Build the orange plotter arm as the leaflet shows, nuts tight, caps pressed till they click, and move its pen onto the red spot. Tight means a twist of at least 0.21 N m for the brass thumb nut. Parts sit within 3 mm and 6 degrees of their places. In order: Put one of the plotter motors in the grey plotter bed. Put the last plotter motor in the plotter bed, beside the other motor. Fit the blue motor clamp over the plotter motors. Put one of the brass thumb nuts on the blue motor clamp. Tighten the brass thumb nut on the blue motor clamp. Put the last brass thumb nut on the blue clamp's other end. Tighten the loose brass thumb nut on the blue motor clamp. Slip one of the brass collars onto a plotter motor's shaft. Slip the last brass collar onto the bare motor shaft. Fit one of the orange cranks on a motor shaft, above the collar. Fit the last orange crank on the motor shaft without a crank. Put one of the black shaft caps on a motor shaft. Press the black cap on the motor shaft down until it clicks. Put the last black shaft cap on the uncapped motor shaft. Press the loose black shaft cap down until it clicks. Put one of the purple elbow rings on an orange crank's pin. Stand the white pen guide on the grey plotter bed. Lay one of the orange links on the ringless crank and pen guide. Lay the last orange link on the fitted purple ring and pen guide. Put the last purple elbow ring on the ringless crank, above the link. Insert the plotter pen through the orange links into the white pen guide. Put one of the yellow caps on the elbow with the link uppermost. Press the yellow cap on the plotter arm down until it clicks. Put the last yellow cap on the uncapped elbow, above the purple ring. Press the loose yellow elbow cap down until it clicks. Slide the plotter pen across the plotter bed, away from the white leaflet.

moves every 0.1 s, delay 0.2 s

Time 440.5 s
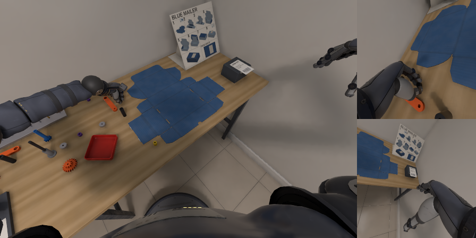C556 R607566327500600500487500599096t515488623i521606624m504606625r487607622l472604602e629517226 L424641374499600500501500400008t515467624i524444626m506444625r490460563l479461557e386570283

L500451500m500506497r500500497l501499498
L500460500t501489497r500500497l501499498
L500472500t501488497l500499498
L500486500m499506497r499499498l500500498
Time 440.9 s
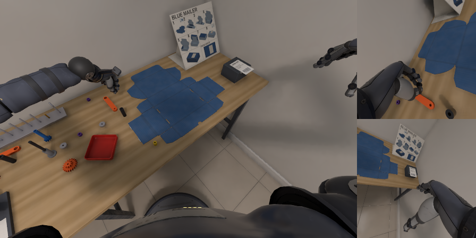C556 R607566327500600500487500599096t515488623i521606624m504606625r487607622l472604602e629517226 L424621375499600500502500400008t515467624i524444625m506444625r491460560l479460555e382561282

L500497500t500487496i499507498r499499498l500499498
Lm499507497
hold
Lt500487496r500498499l500499499
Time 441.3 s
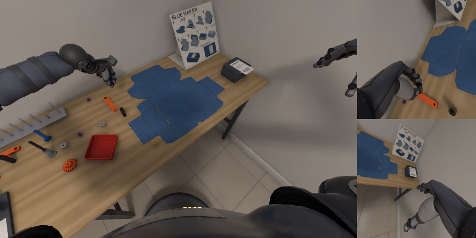C556 R607566327500600500487500599096t515488623i521606624m504606625r487607622l472604602e629517226 L424614374499600499501500400007t516467624i524444626m506445625r490459558l479459552e382558282

hold
B499500500
B491500500
B477500500
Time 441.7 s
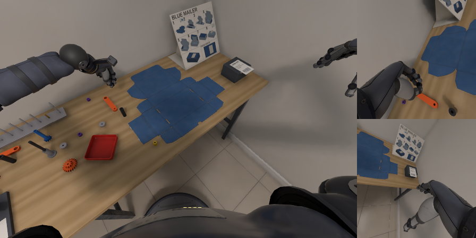C556 R607566327500600500487500599096t515488623i521606624m504606625r487607622l472604602e629517226 L424614375499600499501499400007t515467624i524445626m506445625r490458556l478458551e382558282

B463500500
B452500500
B447500499
B447500499
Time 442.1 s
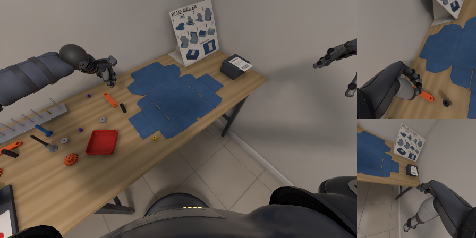C556 R607567327500600499487501599096t515488623i521606624m504606625r487607622l472604602e630517221 L424615374500600499501499400007t515467624i524445626m506445625r490457556l478458551e382557277

B454500499
B465500500
B480500500
hold
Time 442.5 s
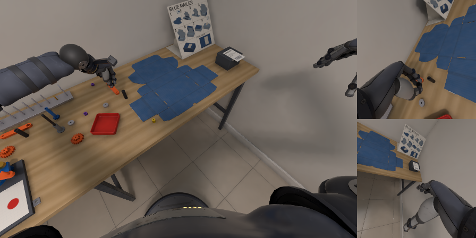C556 R607566328500600501487499599096t515488623i521606624m504606625r487607622l472604602e629518227 L424613375499600500501500400007t515467624i524445626m506445625r490457556l478458551e382558283

hold
hold
hold
hold
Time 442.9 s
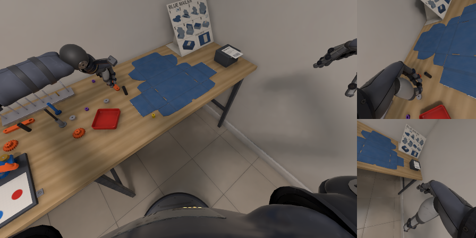C556 R607566328500600501487499599096t515488623i521606624m504606625r487607622l472604602e629518226 L424613375499600500501500400007t515467624i524445626m506445625r490457556l478458551e382558282

hold
hold
hold
Le500505499
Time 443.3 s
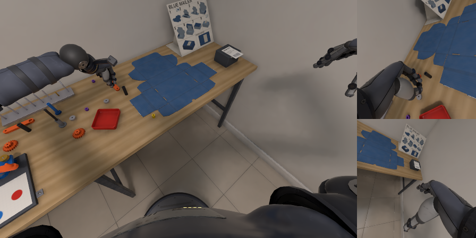C556 R607566328500600500487500599096t515488623i521606624m504606625r487607622l472604602e629518226 L424614375499600500501500400007t515467624i524445626m506445625r490457556l478458551e382558282

Le501516498
Le502523497
Le504525498
Le505524498
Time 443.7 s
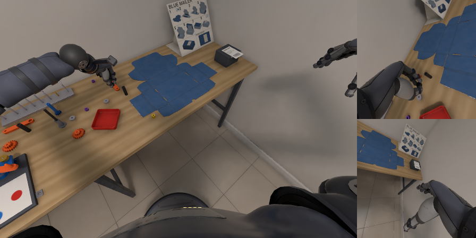C556 R607566327500600500487500599096t515488623i521606624m504606625r487607622l472604602e629517225 L424614375499600500501500400007t515467624i524445626m506445625r490457556l478458551e382561281

Le507526498
Le508525498
Li498507497m500508496e510525499
Le512525499
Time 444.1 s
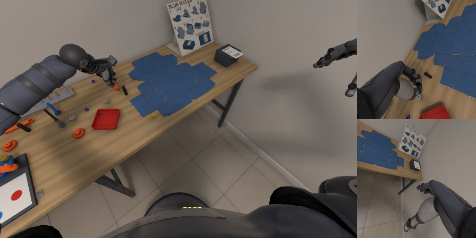C556 R607566327500600500487500599096t515488623i521606624m504606625r487607622l472604602e629517225 L424614374500600499501499400007t515467624i524445626m506445625r490457556l478458551e384572280

Le514525500
Le515524500
Le517524501
Le519523501
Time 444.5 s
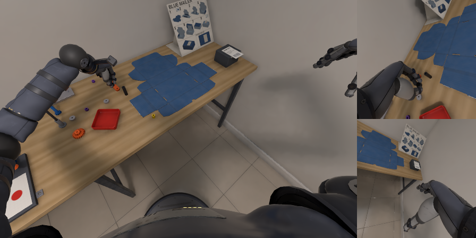C556 R607566327500600500487500599096t515488623i521606624m504606625r487607622l472604602e629518226 L424614374500600499501499400007t515467624i524445625m506445625r490457556l478458551e389583280

Le516518501
hold
hold
hold
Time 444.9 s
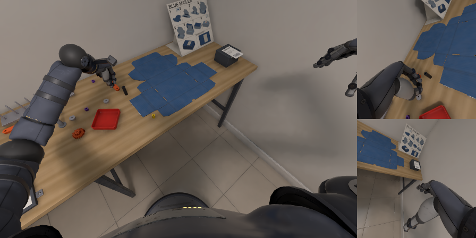C556 R607566327500600500487500599096t515488623i521606624m504606625r487607622l472604602e629517226 L424614374500600499501499400007t515467624i524445625m506445625r490457556l478458551e397593280

L494499494500497500500e491497494
L486499486500494500500e480493486
L475500474500490500500e469489476
L466501464500486500500e466492467
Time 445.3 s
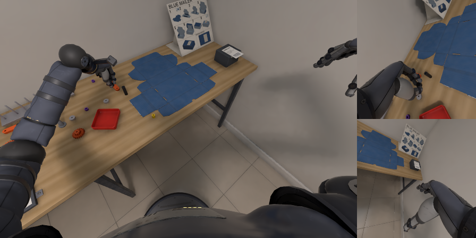C556 R607566327500600500487500599096t515488623i521606624m504606625r487607622l472604602e629517226 L423614374500600499502499400007t515467624i524445625m506445625r490457556l478458551e395592279

L461500459500484500500e469496461
L459500458500484499500e473496459
L459500457499483499500
L459500457499483500500
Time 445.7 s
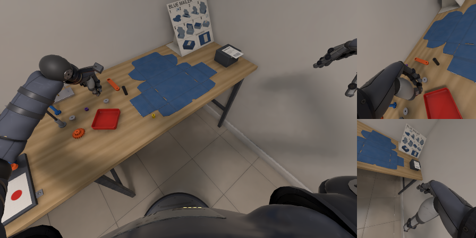C556 R607566327500600500487500599096t515488623i521606624m504606625r487607622l472604602e629517226 L411614361499600500520500402007t515467624i524445625m506445625r490457556l478458551e382589265

L458500457499483500500
L458500457499483500500
L458500457500483500500e481474454
L459500457500482500500
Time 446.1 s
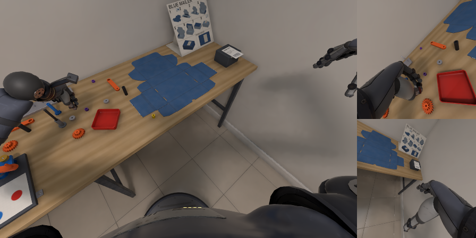C556 R607566327500600500487500599096t515488623i521606624m504606625r487607622l472604602e629518226 L390614340500600500547500412007t515467624i524445625m506445625r490457556l478458551e370584246

L459500458499483500500
L460500459499484500500
L463500461500484500500e495410478
L465499463500485500500e504413487
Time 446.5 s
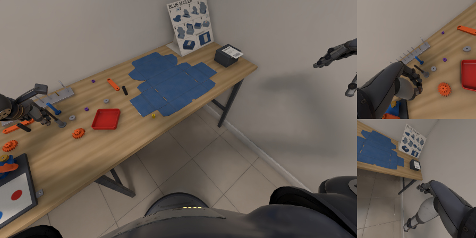C556 R607566327500600500487500599096t515488623i521606624m504606625r487607622l472604602e629518226 L372614321500600500569500428007t515467624i524445625m506445625r490457556l478458551e363567226

L463498461500484500500
L459498459500483500500
L458500457499483500500i498506498
L458500457499483500500
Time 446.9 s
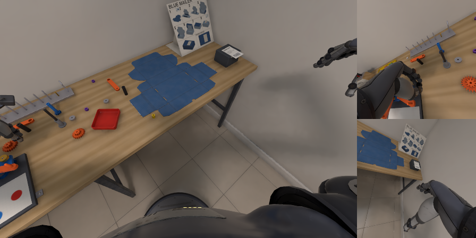C556 R607566327500600500487500599096t515488623i521606624m504606625r487607622l472604602e629517226 L355614304500600500584500446007t515467624i524445625m506445625r490457556l478458551e363531218

L462501461500485500500
L470502469500488500500
L481504480499491500500
L490504490
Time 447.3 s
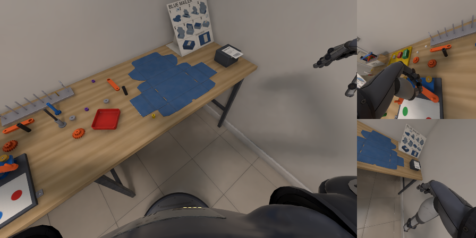C556 R607566327500600500487500599096t515488623i521606624m504606625r487607622l472604602e629518226 L339614287500600500594500467007t515467624i524445626m506445625r490457556l478458551e369517213

L497504496
L499502500500500501500
L500500500
hold
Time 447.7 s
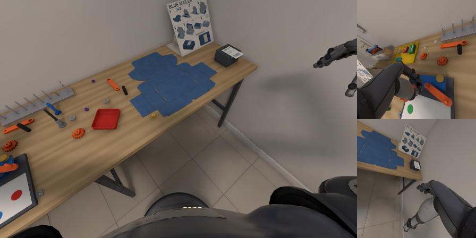C556 R607566327500600500487500599096t515488623i521606624m504606625r487607622l472604602e629517226 L332616279501600500597499477007t515467624i523445626m506445625r490457556l478458551e369516212

hold
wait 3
L501500501
hold
hold
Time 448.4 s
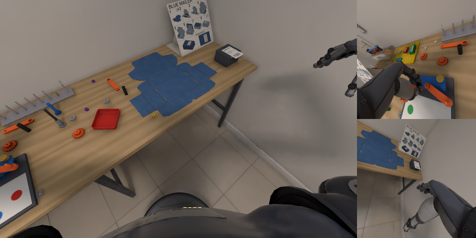C556 R607566327500600500487500599096t515488623i521606624m504606625r487607622l472604602e629517226 L332616279500600500597500477007t515467624i523445626m506445625r490457556l478458551e369516212

L500501500
L500503501
L499505502
L498507503
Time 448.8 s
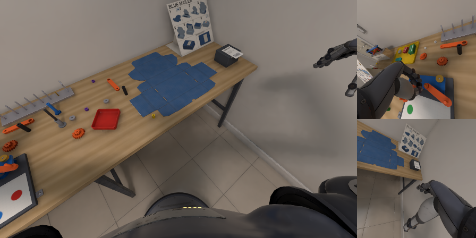C556 R607566327500600500487500599096t515488623i521606624m504606625r487607622l472604602e629517226 L332616280500600500597500477007t515467624i523445626m506445625r490457556l478458551e369516213

L498510504
L499512503
L500512501
L500509500
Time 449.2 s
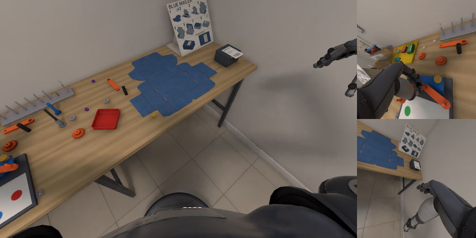C556 R607566327500600500487500599096t515488623i521606624m504606625r487607622l472604602e629517226 L331620281500600500597500476007t515467624i523445626m506445625r490457556l478458551e367520214

L500506500
L500504500
L500503501
L500501500
